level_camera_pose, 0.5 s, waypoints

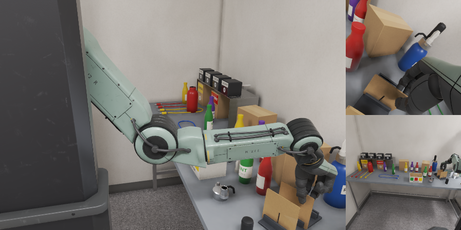R 397 477 630, -1 100 0, 84 0 54, 11, tips 19 40 149, 31 71 151, 9 70 150, -14 49 79. Base. Camera 590, 0 33 94, 100 0 0
R599619407499600500584500554011t500500500i500500500m500500500r500500500 B500500500

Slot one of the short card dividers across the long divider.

R599623407500600500584500554000t500507499i499491499m499493499r500500499 B500500499
